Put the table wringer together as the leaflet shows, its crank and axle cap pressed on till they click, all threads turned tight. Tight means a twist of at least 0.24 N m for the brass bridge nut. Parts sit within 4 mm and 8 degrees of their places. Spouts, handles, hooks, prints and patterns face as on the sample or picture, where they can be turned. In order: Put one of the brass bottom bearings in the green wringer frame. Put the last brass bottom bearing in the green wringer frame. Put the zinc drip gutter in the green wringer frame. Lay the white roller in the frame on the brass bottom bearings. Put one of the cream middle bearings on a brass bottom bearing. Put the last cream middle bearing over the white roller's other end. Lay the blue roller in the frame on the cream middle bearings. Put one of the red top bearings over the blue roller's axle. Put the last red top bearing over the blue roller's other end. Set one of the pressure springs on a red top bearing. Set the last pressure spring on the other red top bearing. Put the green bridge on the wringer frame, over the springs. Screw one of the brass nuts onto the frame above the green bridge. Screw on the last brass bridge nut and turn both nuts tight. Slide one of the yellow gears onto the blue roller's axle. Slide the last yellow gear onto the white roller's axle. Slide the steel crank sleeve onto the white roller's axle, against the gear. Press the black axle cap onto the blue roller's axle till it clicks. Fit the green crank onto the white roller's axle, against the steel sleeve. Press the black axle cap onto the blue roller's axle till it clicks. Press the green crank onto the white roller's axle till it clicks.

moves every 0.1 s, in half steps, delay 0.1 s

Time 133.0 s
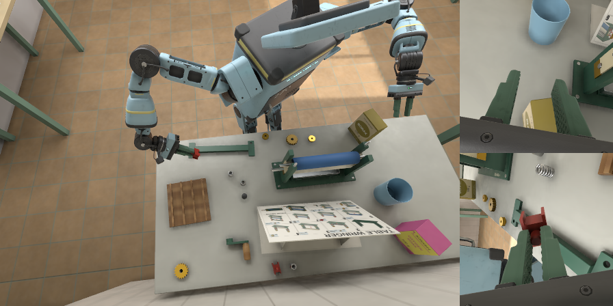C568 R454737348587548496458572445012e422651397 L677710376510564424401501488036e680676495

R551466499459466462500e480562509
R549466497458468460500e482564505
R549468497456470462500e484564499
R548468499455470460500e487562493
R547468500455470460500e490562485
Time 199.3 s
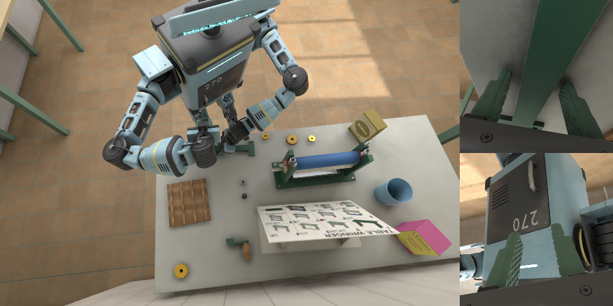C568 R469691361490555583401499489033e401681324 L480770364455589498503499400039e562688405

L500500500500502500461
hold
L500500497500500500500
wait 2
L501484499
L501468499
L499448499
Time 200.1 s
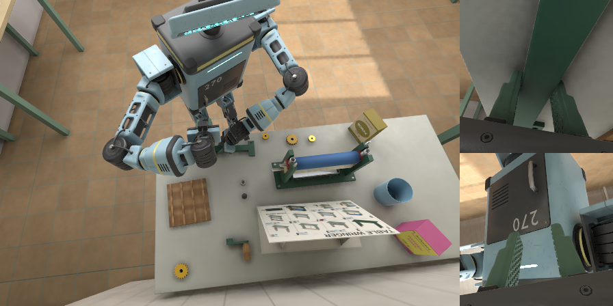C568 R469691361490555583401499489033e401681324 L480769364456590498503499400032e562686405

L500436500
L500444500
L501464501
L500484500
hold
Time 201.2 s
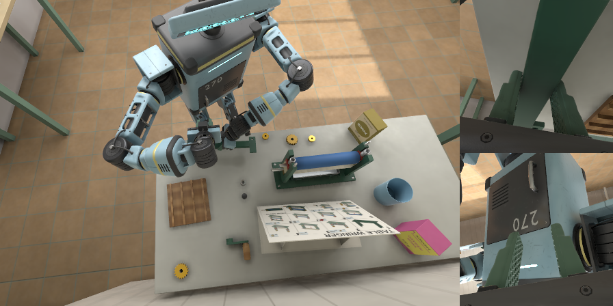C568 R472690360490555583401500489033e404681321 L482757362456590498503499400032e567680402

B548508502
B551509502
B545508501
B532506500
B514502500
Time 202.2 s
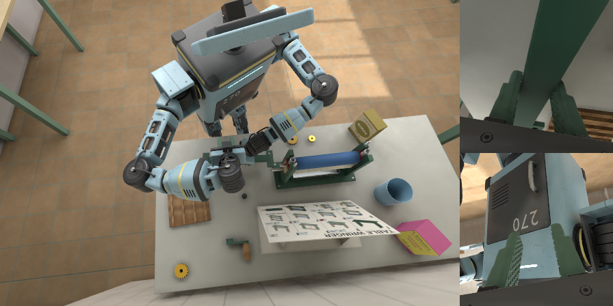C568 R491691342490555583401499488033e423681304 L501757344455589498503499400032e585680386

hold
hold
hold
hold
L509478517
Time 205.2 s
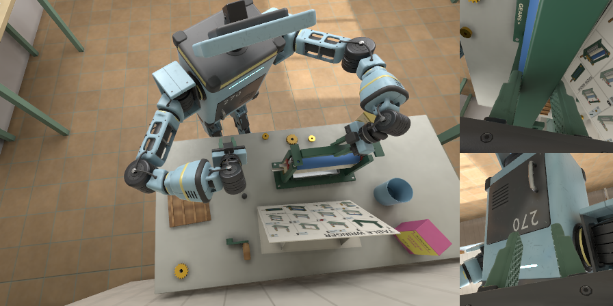C568 R491691341490555583401499488033e423681304 L594702334456590495511500401032e612662413

L501504501
hold
hold
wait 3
L497494503
hold
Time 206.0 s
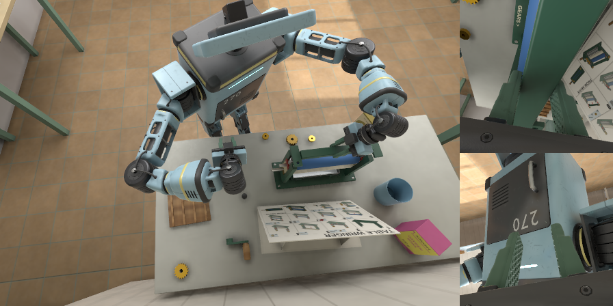C568 R491691341490555583401499488033e423681304 L594704334456590495512500401032e613663414

hold
L500494500
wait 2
L499498501499500501500
L499500501
L500500500499500501500
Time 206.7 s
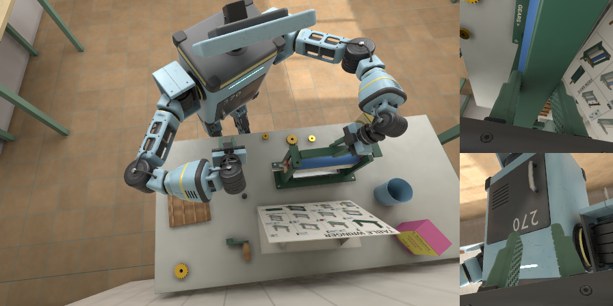C568 R491691341490555583401499488033e423681304 L594704334455589495512500401032e613664414

L500500500
L499500501
L499498501500498500500
L499494501500500500500
L500494500500502500500
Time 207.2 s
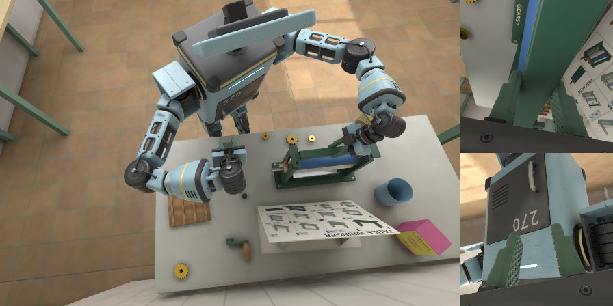C568 R491691341490555583401499488033e423681304 L594705334455589494512500401032e613664414

L500496500
L503496500500502500500
L503498503500500500500
L500500503
L499500501
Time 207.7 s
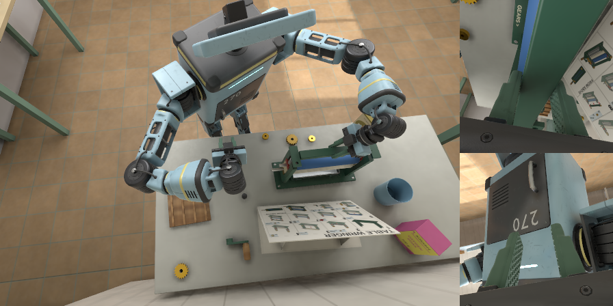C568 R491691341490555583401499488033e423681304 L594706334455589495511500401032e613665414

hold
hold
L500510500
L500526500
L500526503
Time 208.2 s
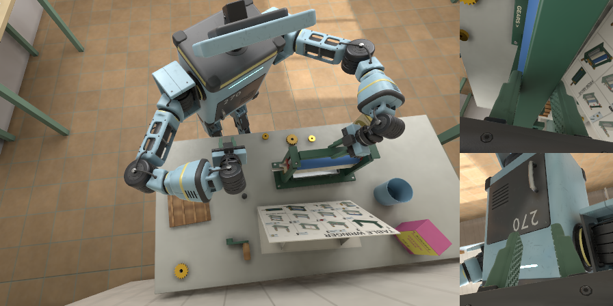C568 R491691341490555583401499488033e423681304 L594709334455589495511500401032e614666414

L501512501
L501500501
hold
hold
L500496500
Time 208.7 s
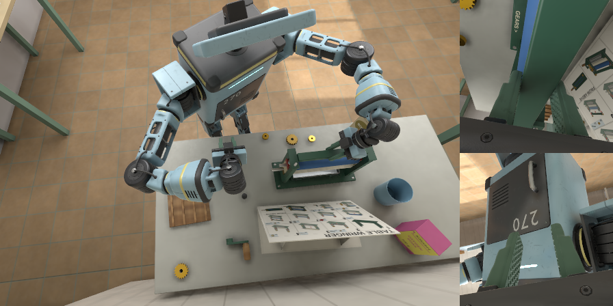C568 R491691341490555583401499488033e423681304 L594712334455589495511500401032e614667414

hold
hold
L499498501500500500510
L499498501500500500509
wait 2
R510512510496498496525 L501488499
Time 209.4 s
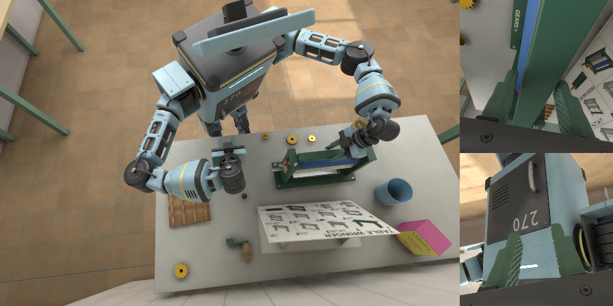C568 R491691342490555583401499488033e423681304 L594712334455589495511500401041e614667414

R526536525487494488500 L500462500
R542556540478488482500 L502444518500500494500e500460517
R552568549473484480500 L504442548501500487500
R560574556470482477500 L508464576501500484517
R562574556471482478500 L508510590502500483500
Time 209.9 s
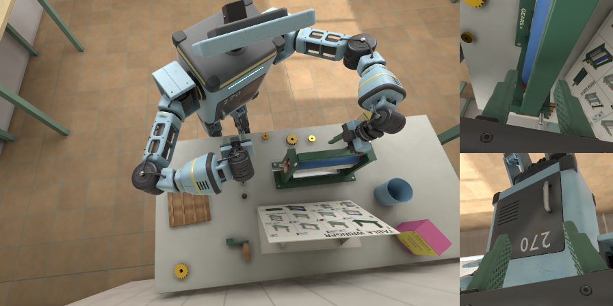C568 R501704351490570571403510477058e434684301 L594701341461592495511499401041e617659423

R564572555471482478500e576506495 L510546589502500483500
R562572553470480480500 L508566579502500486500
R561572552468478481500 L506580569504500484500
R561570552470478482500 L506586561502500483500
R559572551470478482500 L504590554502500483500
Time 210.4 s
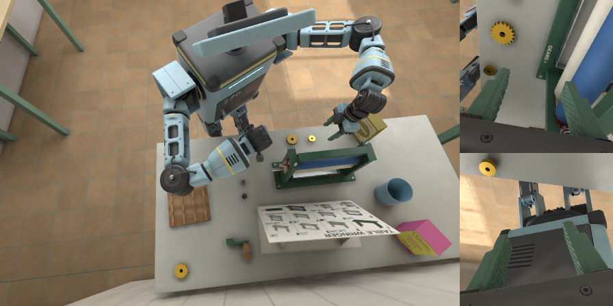C568 R518724365493588547413517454058e459687302 L597717363476597497511499401058e625663441

R558576549468478484500 L506594549504500484500
R554580545468478487500e601506535 L506596544502500486500e509524520
R554582545469476490500 L507600539501500484500e506524514
R549582541469476490500 L505596535502500483500
R545582534470476491500 L504590531501500484500
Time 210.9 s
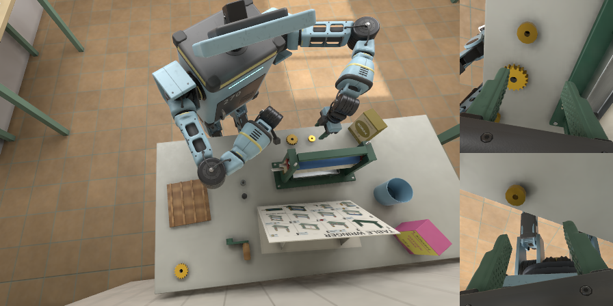C568 R533746379496598518428510432058e487690312 L599744375491600499511500401058e627670446

R532572525476480494500 L502578524501500487500
R517556511481486496500 L502558513501500490500
R507536501487490496500 L502534504
L500514500
hold
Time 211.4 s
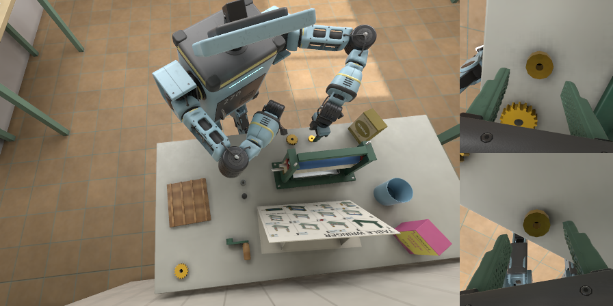C568 R539761383499600500439499421058e497693320 L600760379500600500511500401058e628676445

hold
R500500500
hold
L501500499
hold
L501500499
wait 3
R499516501
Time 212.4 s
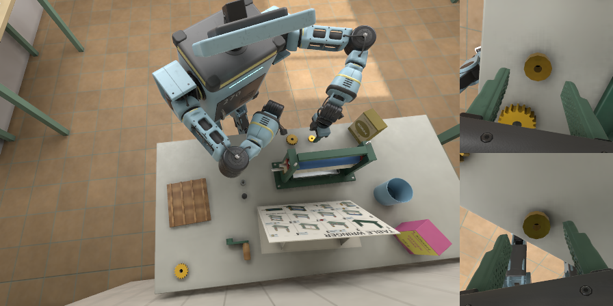C568 R539761383500600500439500421058e497693320 L600760379500600499511499401058e628676445

R496532502
R496536502
R499528501
R501522501
R500514500
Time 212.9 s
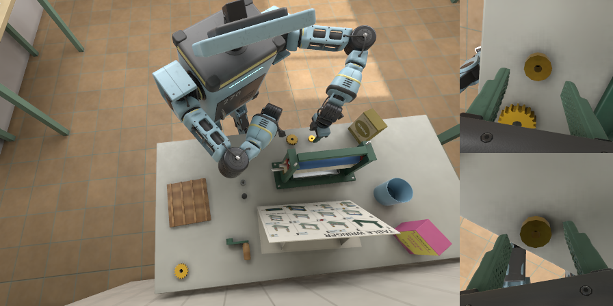C568 R539769383500600500439500421058e497698321 L600760379500600499511499401058e628676445

R500506500
R500502500
R500500500500500500492
R500500500
R500500500500500500492
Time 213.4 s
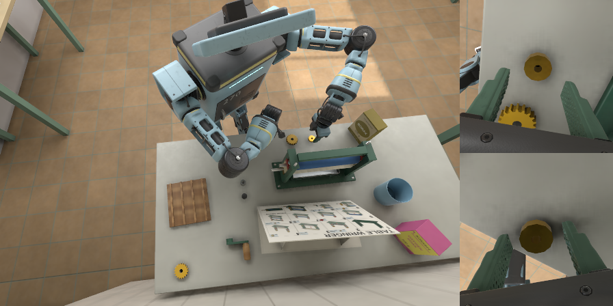C568 R539770383500600500439500421050e497698321 L600760379500600499511499401058e628676445

hold
R500500500500500500492
hold
R500500500500500500492
hold
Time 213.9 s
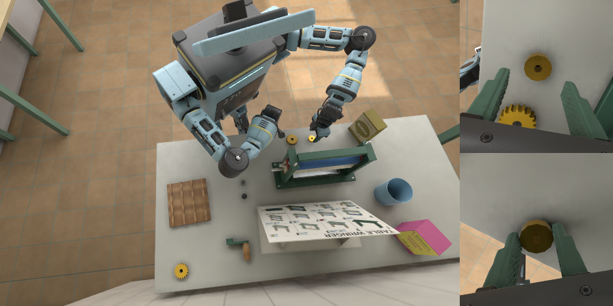C568 R539770383500600500439500421035e497698321 L600760379500600499511499401058e628676445

R500500500500500500492
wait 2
R500478500
R500454497
R505428486
R508412474
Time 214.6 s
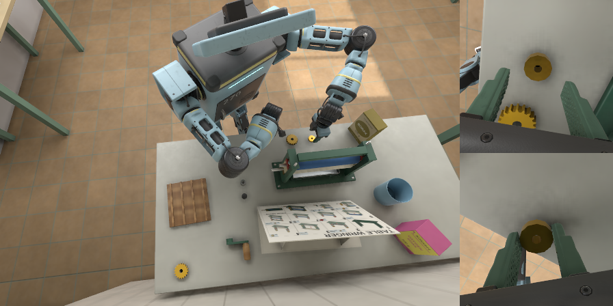C568 R539763383500600500439500421034e496693319 L600760379500600499511499401058e628676445

R510406466
R513404460
R514406459
R516408457
R516410454
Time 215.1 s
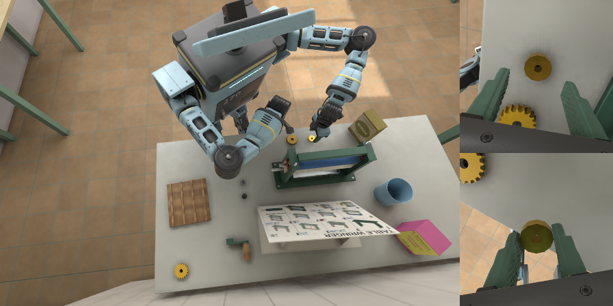C568 R542738372500600500439500421034e491678315 L600760379500600499511499401058e628676445

R517410450
R518416446501502501500
R519420439
R522426433
R525430427
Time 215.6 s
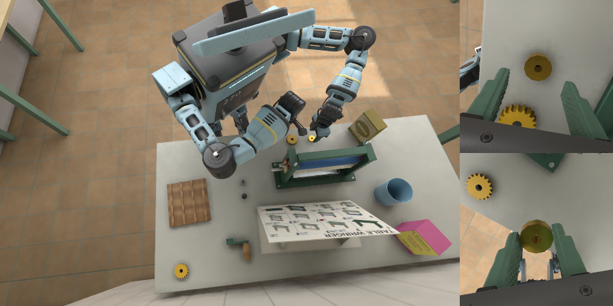C568 R547714357499600500438500421034e485667312 L600760379500600499511499401058e628676445

R526436423
R527442419e486458503
R527456416e489454506
R529466411499502499500e495470506
R527488419
